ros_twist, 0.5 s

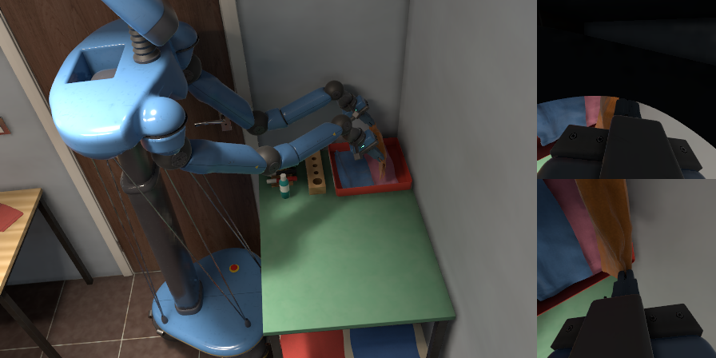R 743 109 935, 64 0 -77, 77 0 64, 3. L 742 300 952, 64 0 -77, 77 0 64, 2. Base. Camera 418 -1282 2217, -5 72 -69, 99 -3 -11

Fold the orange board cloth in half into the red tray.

right_twist: {linear: {x: -0.010, y: -0.002, z: -0.015}, angular: {x: 0.00, y: 0.00, z: 0.00}}
right_gripper: {position: 0.002}
left_twist: {linear: {x: -0.012, y: 0.004, z: -0.016}, angular: {x: 0.00, y: 0.00, z: 0.00}}
left_gripper: {position: 0.001}
cmd_vel: {linear: {x: 0.000, y: 0.000}, angular: {z: 0.000}}
